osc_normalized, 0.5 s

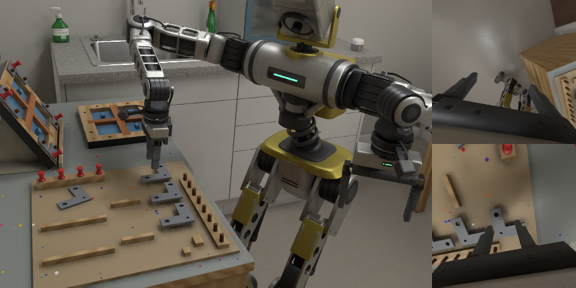R 366 -237 73, 5 -4 -100, -45 -89 1, 46. L 330 370 204, 0 0 -100, 42 -91 0, 110. Base. Camera 1069 597 671, -68 -58 -45, -67 74 6

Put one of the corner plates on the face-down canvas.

[0.032, 0.067, -0.052, 0.000, 0.000, 0.000, 0.16, 0.000, 0.000, 0.000, 0.000, 0.000, 0.000, -1.00, 0.000, 0.000, 0.000]
